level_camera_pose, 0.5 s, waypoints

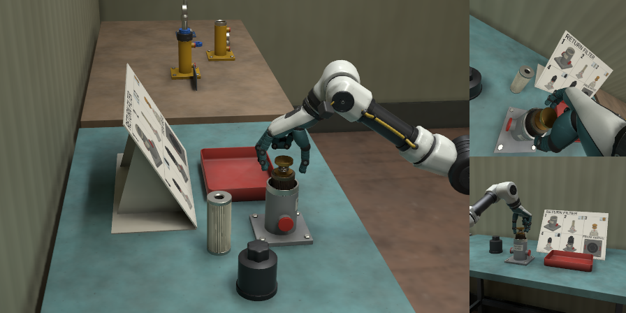R 118 616 1254, 0 100 0, -98 0 21, 65, tips 15 7 124, 24 87 125, 6 87 126, -10 40 66, -21 39 59. Base. Camera 783, 1 43 90, 100 -2 0
R529654563500600500402500521065t500500500i500500500m500500500r500500500l500500500 B500500500

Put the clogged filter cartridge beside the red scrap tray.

R529658563500600500402500521030t501524498i499484499m500484498r500500498
